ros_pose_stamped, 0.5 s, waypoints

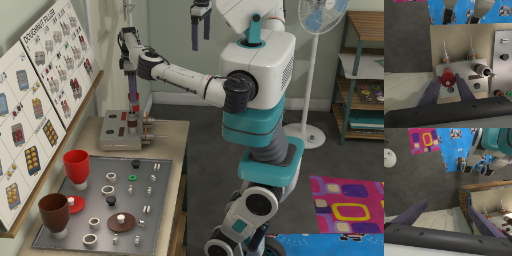R 381 -336 298, 0 0 -100, 0 100 0, 128. L 552 -13 159, -2 0 -100, -40 92 1, 45. Base. Camera -351 1618 1128, 31 -79 -52, -93 -37 1
right_pose: {position: {x: 0.3814, y: -0.3357, z: 0.2976}, orientation: {x: 0.000, y: 1.000, z: 0.000, w: 0.000}}
right_gripper: {position: 0.1280}
left_pose: {position: {x: 0.5519, y: -0.0133, z: 0.1592}, orientation: {x: 0.205, y: -0.979, z: -0.001, w: 0.008}}
left_gripper: {position: 0.0450}
base: {forward: 0.0000, left: 0.0000, turn_left: 0.000}

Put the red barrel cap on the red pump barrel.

right_pose: {position: {x: 0.3815, y: -0.3357, z: 0.2975}, orientation: {x: 0.000, y: 1.000, z: 0.000, w: 0.000}}
left_pose: {position: {x: 0.5511, y: -0.0138, z: 0.1512}, orientation: {x: 0.205, y: -0.979, z: -0.001, w: 0.007}}
left_gripper: {position: 0.0350}
base: {forward: 0.0001, left: 0.0000, turn_left: 0.000}
